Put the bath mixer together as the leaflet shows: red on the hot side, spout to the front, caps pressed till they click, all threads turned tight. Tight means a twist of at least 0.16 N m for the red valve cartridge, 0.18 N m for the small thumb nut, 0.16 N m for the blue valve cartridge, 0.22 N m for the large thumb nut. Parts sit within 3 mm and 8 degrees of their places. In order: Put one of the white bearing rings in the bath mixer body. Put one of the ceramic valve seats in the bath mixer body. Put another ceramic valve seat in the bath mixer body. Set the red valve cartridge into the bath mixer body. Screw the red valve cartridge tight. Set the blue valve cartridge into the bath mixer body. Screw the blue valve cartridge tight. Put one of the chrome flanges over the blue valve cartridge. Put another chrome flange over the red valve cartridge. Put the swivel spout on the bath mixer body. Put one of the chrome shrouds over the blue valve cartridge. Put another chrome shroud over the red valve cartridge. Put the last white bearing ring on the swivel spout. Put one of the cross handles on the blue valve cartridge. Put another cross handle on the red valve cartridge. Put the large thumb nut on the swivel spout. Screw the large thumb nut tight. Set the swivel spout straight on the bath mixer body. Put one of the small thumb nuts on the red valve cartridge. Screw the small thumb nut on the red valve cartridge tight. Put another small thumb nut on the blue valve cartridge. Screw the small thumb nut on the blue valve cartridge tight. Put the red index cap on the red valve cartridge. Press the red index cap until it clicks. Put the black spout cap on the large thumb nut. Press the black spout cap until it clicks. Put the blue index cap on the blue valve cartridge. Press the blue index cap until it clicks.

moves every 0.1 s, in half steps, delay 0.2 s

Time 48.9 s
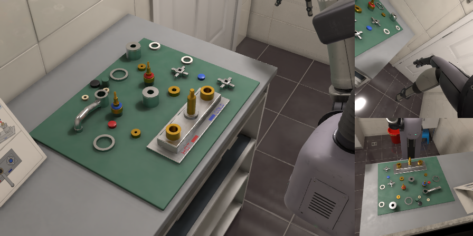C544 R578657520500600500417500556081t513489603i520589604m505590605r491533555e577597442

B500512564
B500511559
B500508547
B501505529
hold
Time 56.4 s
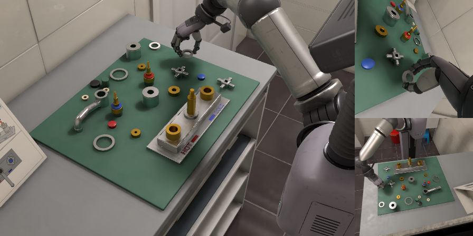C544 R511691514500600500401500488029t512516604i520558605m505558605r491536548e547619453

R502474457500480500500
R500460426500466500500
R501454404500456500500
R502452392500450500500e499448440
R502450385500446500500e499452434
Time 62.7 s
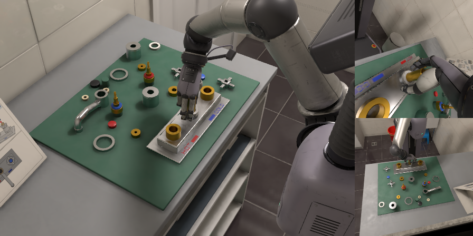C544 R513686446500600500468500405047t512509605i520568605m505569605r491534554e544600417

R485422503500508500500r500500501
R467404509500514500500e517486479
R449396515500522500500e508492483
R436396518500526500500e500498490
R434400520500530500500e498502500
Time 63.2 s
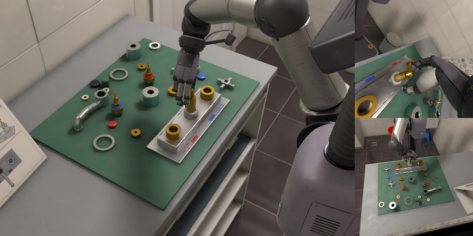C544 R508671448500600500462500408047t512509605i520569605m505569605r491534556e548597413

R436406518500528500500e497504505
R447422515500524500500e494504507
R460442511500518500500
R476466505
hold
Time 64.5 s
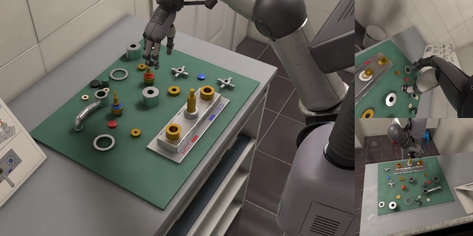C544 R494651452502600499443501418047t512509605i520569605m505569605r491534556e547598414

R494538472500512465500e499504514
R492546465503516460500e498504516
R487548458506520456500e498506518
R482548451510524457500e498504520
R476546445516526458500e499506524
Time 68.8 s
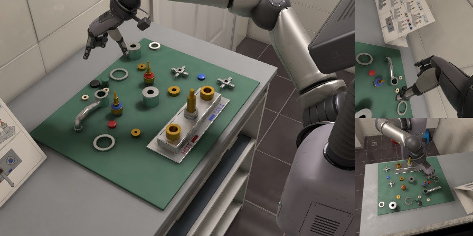C544 R460655462500600499401500487060t512490603i513587604m505537563r491534556e555623462

R457558517t500514490i500487488
R446578522502502500500t500512487i500489487
R439590525t500511491i500490492
R437596525t501511495i501490497
R439594525t501510498i501495500
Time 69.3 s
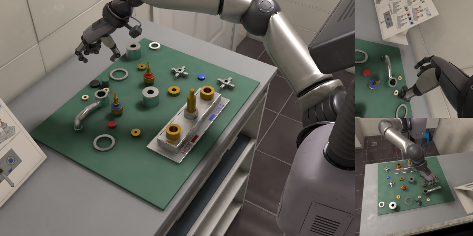C544 R452666465500600500401500487032t513508594i513569593m505537563r491534556e546630459

R446588522t500504499i500495500
R460574515i500496500
R475558509502500500500i500497500
R489534504t500501500
Rt500501500
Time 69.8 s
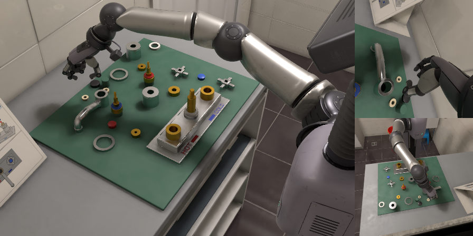C544 R440685470500600500401500488018t514518590i514560591m505537563r491534556e533643452

Rt500502500i500497499m500500499r500500499
Ri500499500m501500500r501500500
Rt500503499i500497499m500500499
Rt501501500i500501500m500500501
hold
Rr499500500
hold
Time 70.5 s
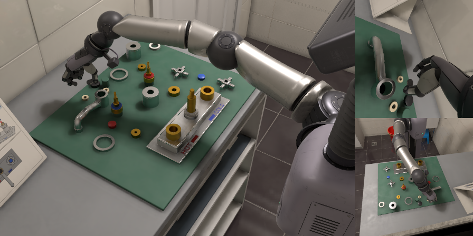C544 R439688471500600501401500488015t514520590i514558591m505536563r491534555e532644452

hold
R501516496
R503534497
R503550497
R501552496
R501542496
R501532496
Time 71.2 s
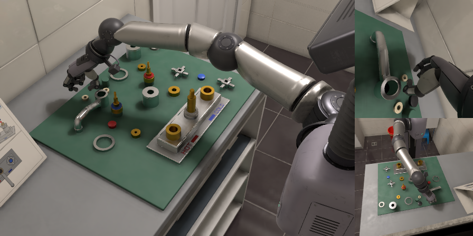C544 R439696471500600501401500488015t514520590i514558591m505536563r491534555e532647453

R502516498
hold
R500500498
hold
hold
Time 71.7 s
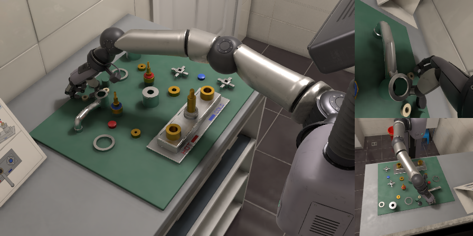C544 R439700471500600501401500488015t514520590i514558591m505536563r491534555e532649453

Rt500504500i500496500
Rt500505500
Ri500496500
Ri500496500
Rt500502500i500496500
Ri500496500
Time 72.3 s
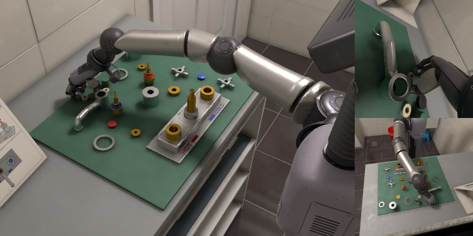C544 R439700471500600501401500488008t514525590i515555591m505536563r491534555e532649453

Rt500499500i500499500m500500499
Rt500501498i500497498m500500498r500500499
R502498498t500502498m500500497r500500497
R502490498t501504499i501496499m500500497
R502482498m500500497
R500476498t501504499i501495499m500500497r500500498
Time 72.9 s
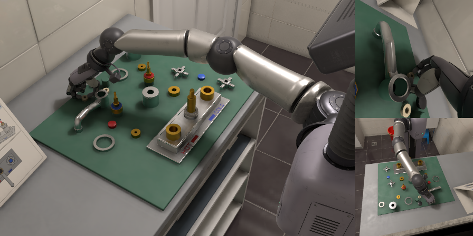C544 R439700471500600501401500488007t514525590i515552591m505537560r491534553e532649453

R500474498t500503499i500497499r500500498
R501474496m500500498r500500498
R501474496m500501498r500501498
hold
hold
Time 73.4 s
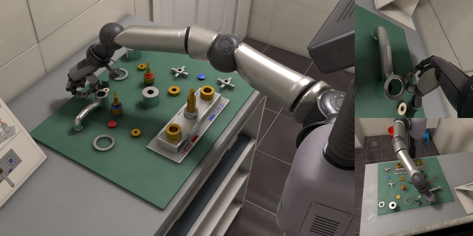C544 R439695471500600501401500488007t515525591i515552592m505537556r491534550e533647453

hold
R500496498
hold
R503494497
R512476491e518486519
R527456481
R551438464500498500500
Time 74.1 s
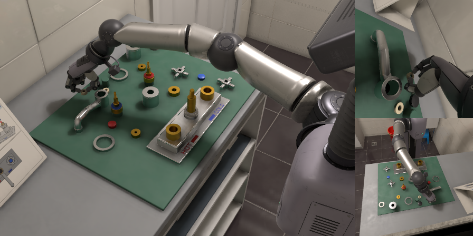C544 R439694471500600501401500488007t515525591i515552592m505538556r491535550e533646453

R574432447i501496498
R591434435t500504498m500500499r500501499
R600440430498498500500t500505498i501495497r500501498
R607458426498496500500t500506498i501494497m500500498e603450536
R610474424e602466531
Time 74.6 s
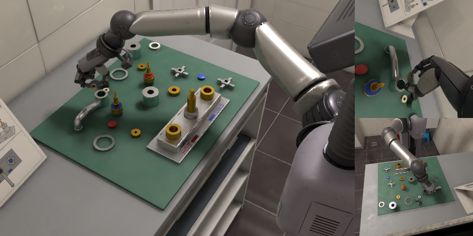C544 R455680460500600501401500487007t515525590i515552592m505538555r491536549e552631463

R612490423t500507497i501493496r500500499e597478526
R612496423500498498500m500500499e592484521
R612500421500496498500t500508496i501492496
R612502421
R610504424498496498500
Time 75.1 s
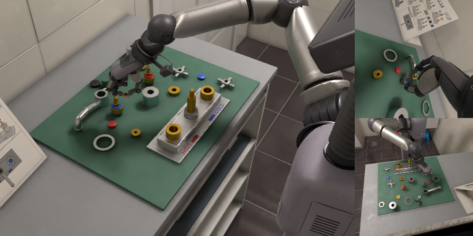C544 R476677446499600501401499485007t515525591i515551591m505538553r491536547e573625469

R602504429
R583510441498498498500e553520510
R561514457
R534514475
hold
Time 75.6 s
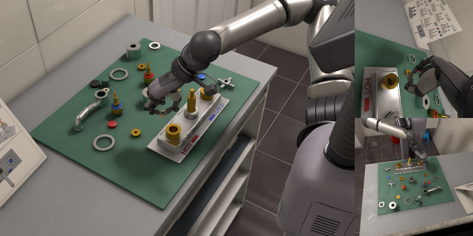C544 R497678431499600500402499483007t515525591i515551592m505538553r491536547e587628471

R503502495t500506498i501494498
Rt500504498i501496498
Rm500500501r500500501
Ri501496498m500500502
Rr500499502
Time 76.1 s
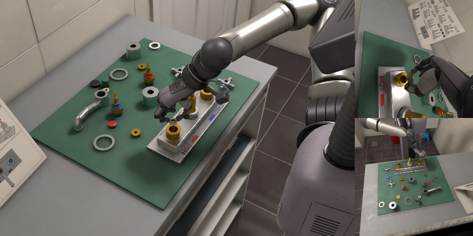C544 R501680429500600500402500483007t515525591i515551592m505538553r491536547e587628471

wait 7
R500500500
hold
hold
hold
R500510498
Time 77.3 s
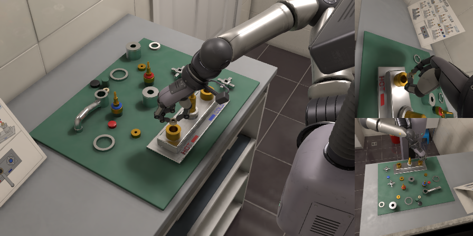C544 R501680429500600500402500482007t515525591i515551592m505538555r491535549e588628471

R500520500500498500500
R502528500
R500530500
R500526498
R500522498
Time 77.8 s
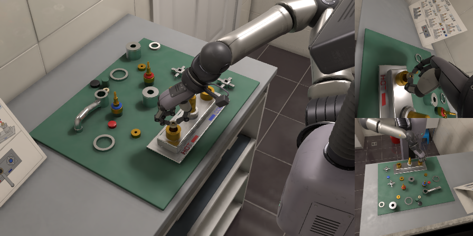C544 R501684429500600500402500482007t515525591i515551592m505538555r491535549e587630472

R500512498
R500506498
hold
hold
hold
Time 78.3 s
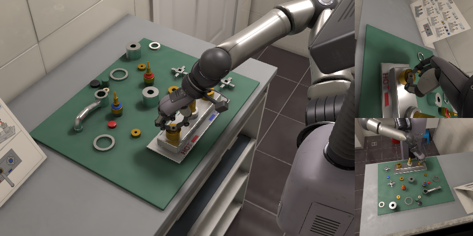C544 R501687429500600500402500482007t515525591i515551592m505538555r491535549e587630472

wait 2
Rt500502499i500498499
Rt500499500i500499500
Rt500498500i500502500
Rt500497500i500503500
Rt499494501i499508500m500500502r500500501
Rt499496500i499507500m500499504r500499504
Rm500500505r500499504
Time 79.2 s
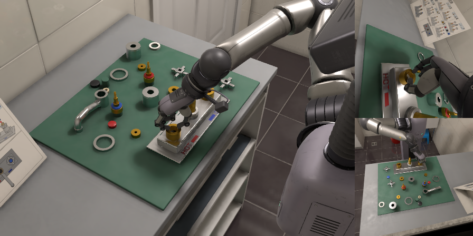C544 R501687429500600500402500482011t515522591i515553592m505538555r491535549e587630472

Rm500500505r500499504
R496488501m500500504r500500503
R490468506500498500500
R474456525502494500500
R450462550502488500500
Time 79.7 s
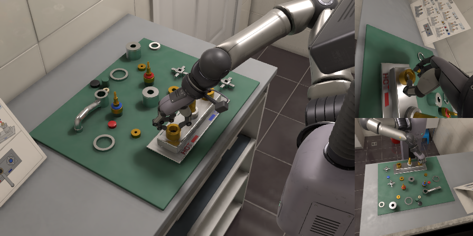C544 R500685430500600500402500481017t513519591i514559592m505537562r491534555e587630472

R426474573500484500500
R413486585500482500500
R410490590500482500500e438512500
R410492590500480502500
R410496590500480502500
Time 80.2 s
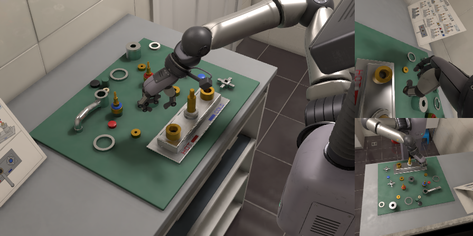C544 R486679445501600500404501471017t513519591i514559592m505537562r491534555e579629471

R410500590502480502500
R412510589502482500500
R413524587502482500500
R418536582502484502500
R426540573502484502500
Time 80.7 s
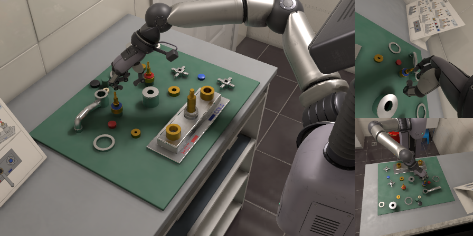C544 R466681464501600500410501457017t513519591i514559592m505537562r491534555e559634468

R438540564502486502500
R454540549502490500500
R468538532502494500500
R484524517
hold
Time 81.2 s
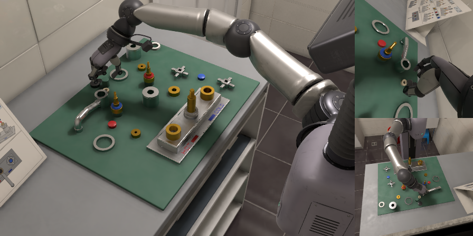C544 R454689477501600499414500449017t513519591i514559592m505537562r491534555e537647458

hold
hold
hold
hold
hold
hold
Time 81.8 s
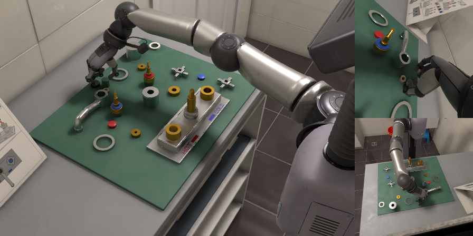C544 R453691478500600500414500448017t513519591i514559592m505537562r491534555e534649455

hold
hold
R502496498
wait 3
R501520496t501501500i500499500
R503542497
R502552498
R502542500500500502500
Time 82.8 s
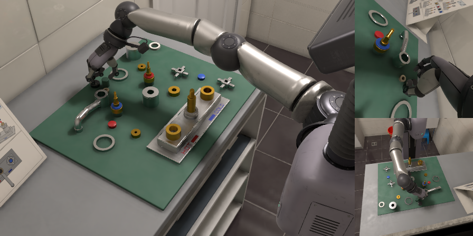C544 R453693478500600500414500448016t514519591i514559592m505537562r491534555e535650456

R500522498
hold
hold
hold
Rt500504500i500495500
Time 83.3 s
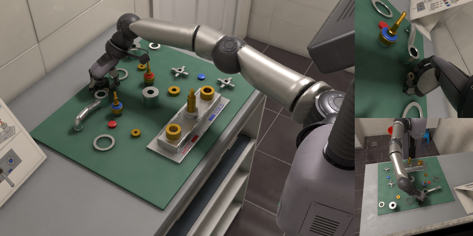C544 R453700478500600500414500448015t514520591i514559592m505537562r491534555e536652457

hold
Rt500504500i501495500
Rt500503500i501495500
hold
Rt500502500i500497500
Rt500499499i500498499
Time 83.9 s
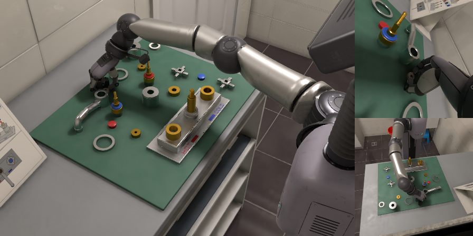C544 R453700478500600500414500448008t514524591i515552592m505537562r491534555e536652457

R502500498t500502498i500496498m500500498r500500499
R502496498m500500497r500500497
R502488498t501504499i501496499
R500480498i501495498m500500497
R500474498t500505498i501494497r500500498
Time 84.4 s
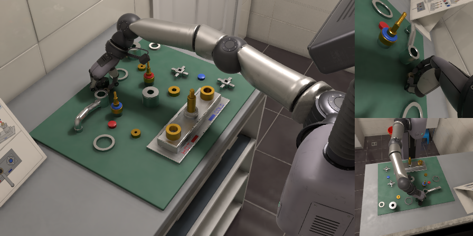C544 R453699478500600500415500448007t515524591i515551592m505537559r491534552e536652457

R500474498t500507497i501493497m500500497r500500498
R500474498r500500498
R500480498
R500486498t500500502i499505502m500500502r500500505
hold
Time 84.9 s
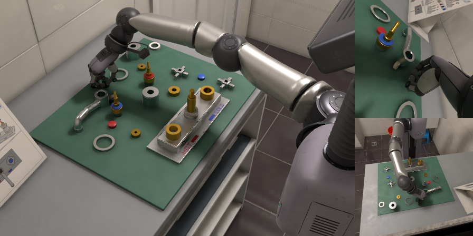C544 R453694478500600500415500448000t515531588i516544589m505537556r491534550e536650457

Ri499505502
Rm500500502
hold
Rt500497500i500502500m500500502
Rt499491500i499509500m500500502
Rt499491500
Ri499506500m500500502
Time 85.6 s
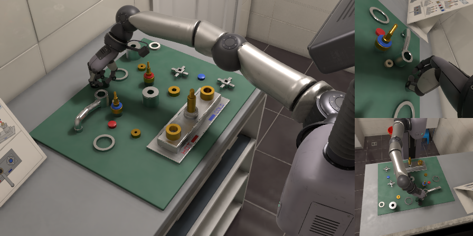C544 R453694478500600500415500448003t515528590i515551592m505537560r491534555e535649456

hold
hold
hold
hold
R505492495500516500500t500501500i500499500
R510486490500536500500i500498500
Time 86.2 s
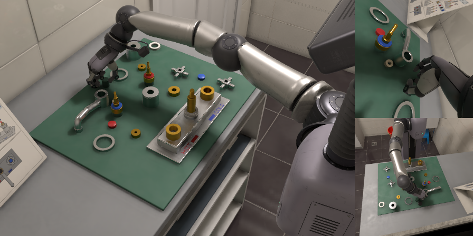C544 R453694478500600500414500448015t514520591i514559592m505537562r491534555e535649456

R518482484500560500500t501503499i501497499
R524484477500578500500t501506498i501495498m500500497r500500498
R525486473500590500500t500501500i500500501m499500500r501500500
R526488469500594500500t500499501i499501501m500500501
R528488469500596502500r500500501e511382443
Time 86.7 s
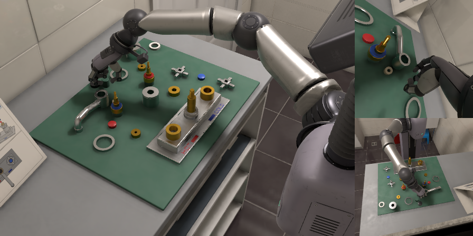C544 R456691476501600501401501489009t514525589i515555591m505537561r492534554e550635464

R529488472500598502500i500501500
R530488478500596500500
R527490481500592500500
R522500485500578500500
R515510487500560500500
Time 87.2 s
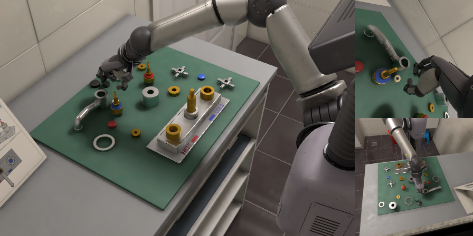C544 R462689470500600500417500556012t514522591i514557592m505537563r492534555e547612446

R510512492500536500500
hold
hold
R500500498
hold
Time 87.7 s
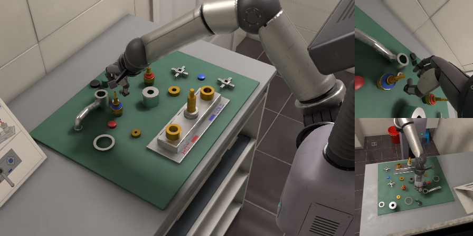C544 R464691469500600500436500577012t514522591i514557592m505537563r492534555e542608435

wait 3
R500516498
R499532496e485514501
R497542495
R495538495
R494528492
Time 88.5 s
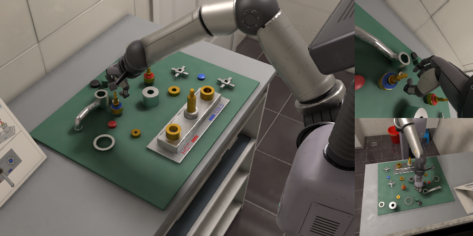C544 R463696469500600500436500576012t514522591i514557592m505537563r492534555e540610435

R492518490
R490508490
R492502490
R494500492
hold
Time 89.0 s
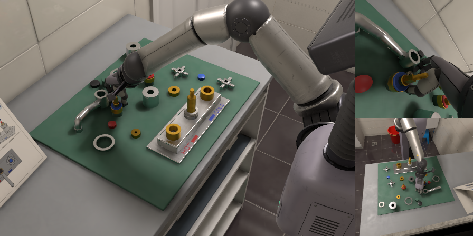C544 R462700467500600500435500576012t514522591i514557592m505537563r492534555e537613434

hold
hold
hold
Rt500505500i500495500
hold
Ri501495500
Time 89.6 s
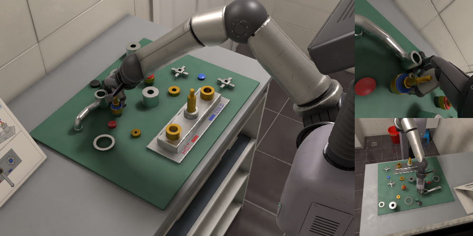C544 R461700467500600500435500576011t514523591i514556592m505537563r492534555e536613433

Rt501500500i500498500
Rt501500499i501497499m500500499
Rt501503497i501495497m500500497r500500498
Rt500505497i501494496
Rt500504498i500496498m500500497r500500497
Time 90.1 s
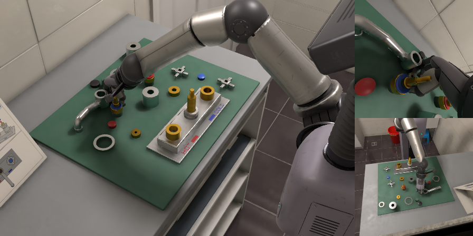C544 R461700467500600500435500576007t515525590i515552591m506537561r492534554e536613433

R500494498t500503499i500497499m500500497
R500486498r500500498
R500478498m500500497r500500498
R502474498r500500498
R502474498
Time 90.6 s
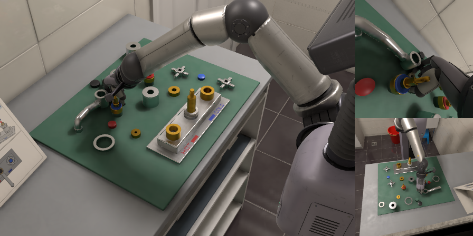C544 R461698467500600500435500576007t514525590i515552591m506537557r492534551e537612434

R502476498
R500476498r500501499
R500474498
R500474498
R500474498
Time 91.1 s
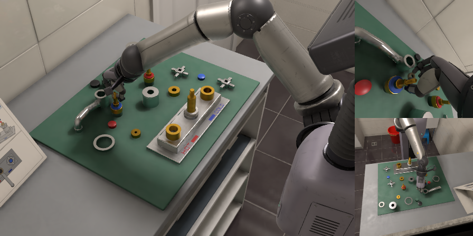C544 R461693467500600500435500576007t514525590i515552591m506537556r492535550e539610434

R500480498
R500486498
hold
hold
hold
